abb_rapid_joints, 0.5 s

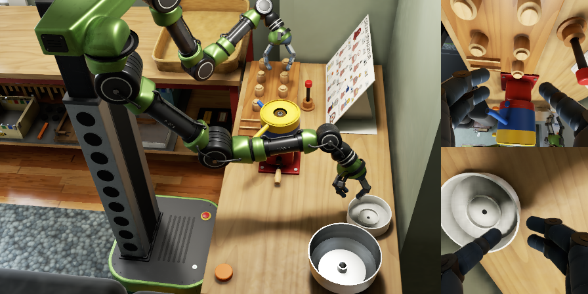R joints -10 32 66 -25 -59 -145, 750 -152 844, 9 -3 -100, -94 33 -9, 28, tips 0 -23 145, 12 22 146, -12 22 146. L joints 47 12 102 53 -98 162, 470 413 911, 1 -59 -81, 100 0 1, 55, tips 0 37 146, 12 -36 146, -12 -36 147. Torso joints 610. Base. Camera 614 -1252 2190, -17 68 -72, 98 16 -9
T_ROB_R: MoveAbsJ [-10.0,32.2,66.4,-24.6,-58.6,-145.1], vmax, fine, tool0;
T_ROB_R: g_MoveTo 27.9;
T_ROB_R: Set_thumb [0.0,-23.3,145.3];
T_ROB_R: Set_index [11.5,21.7,146.3];
T_ROB_R: Set_middle [-11.5,21.7,146.3];
T_ROB_L: MoveAbsJ [47.1,11.7,102.1,52.7,-97.9,161.8], vmax, fine, tool0;
T_ROB_L: g_MoveTo 55.3;
T_ROB_L: Set_thumb [0.0,36.7,145.6];
T_ROB_L: Set_index [11.5,-35.7,146.3];
T_ROB_L: Set_middle [-11.5,-35.8,146.8];
Set_torso [609.6];
Set_base [0.0,0.0,0.0];

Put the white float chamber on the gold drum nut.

T_ROB_R: MoveAbsJ [-9.9,32.5,57.5,-27.2,-51.0,-140.6], vmax, fine, tool0;
T_ROB_R: g_MoveTo 12.7;
T_ROB_R: Set_thumb [0.0,-12.3,142.9];
T_ROB_R: Set_index [11.5,13.7,145.3];
T_ROB_R: Set_middle [-11.5,13.1,145.4];
T_ROB_L: g_MoveTo 55.6;
T_ROB_L: Set_thumb [0.0,36.7,145.5];
T_ROB_L: Set_index [11.5,-36.2,146.3];
Set_base [0.0,0.1,0.0];
